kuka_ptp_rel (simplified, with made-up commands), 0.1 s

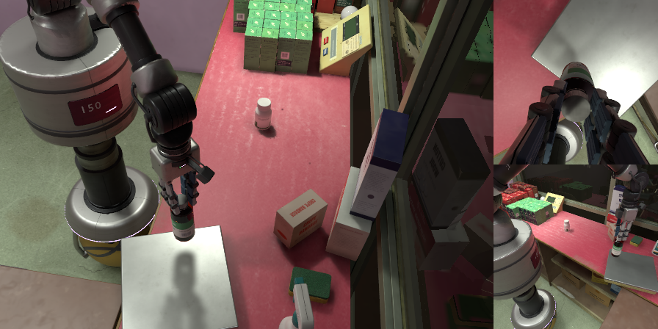R joints 0 51 75 0 55 0, 613 3 237, -1 0 -100, 0 -100 0, 28. Torso joints 177. Camera 1164 -260 1031, -52 41 -75, 59 81 4

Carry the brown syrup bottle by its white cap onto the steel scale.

PTP_REL {A1 1.68, A2 2.76, A3 -4.77, A4 -0.01, A5 2.01, A6 -1.68}
GRIP(18.6)
